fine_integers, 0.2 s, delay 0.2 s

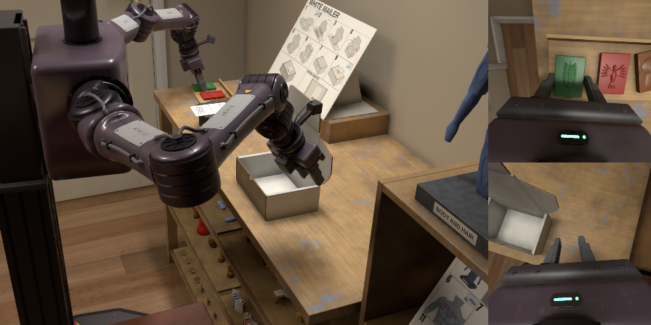R 501 -204 173, 51 25 -82, 46 -89 1, 34. L 446 757 24, 31 0 -95, 3 -100 0, 58. Base. Camera 63 -1281 829, 23 85 -48, 97 -25 1
50090,-20449,17329,-27974,-6848,-8815,3358,44555,75680,2391,-31023,-434,-4908,5792,0,0,0

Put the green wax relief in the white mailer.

50131,-20454,17299,-27974,-6843,-8809,3358,44543,75719,2435,-31023,-436,-4893,5273,3,-8,2
